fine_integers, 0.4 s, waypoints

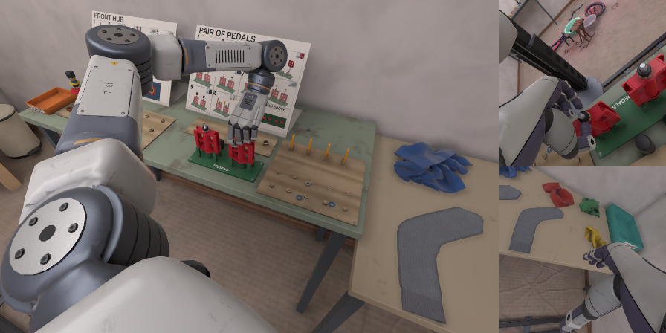R 426 -441 254, 0 0 -100, 100 0 0, 96, tips 15 -12 123, 21 106 124, 4 106 125, -13 107 122, -28 104 102. L 437 452 103, 0 1 -100, 95 31 0, 13, tips 18 -27 107, 17 -67 108, 7 -43 73, -10 -40 63, -21 -39 57. Base. Head 47 46. Camera 105 59 535, 47 51 -72, 74 -68 0
42558,-44098,25383,-22210,-22212,-3,9600,1497,-1204,12306,2110,10565,12424,396,10633,12532,-1253,10668,12163,-2814,10436,10223,43735,45243,10269,-18427,-25384,-46,1300,1753,-2710,10671,1724,-6671,10789,669,-4348,7289,-960,-4025,6272,-2125,-3899,5730,0,0,0,8277,8000

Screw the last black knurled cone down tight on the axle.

42534,-44047,25413,-22214,-22216,2,9600,1492,-1200,12307,2112,10562,12425,393,10631,12533,-1256,10666,12164,-2816,10434,10224,43899,45377,10315,-5933,-30801,-51,1274,1735,-2741,10691,1740,-6697,10820,569,-4305,7380,-959,-4022,6590,-2101,-3875,5949,-6,6,3,8274,8000
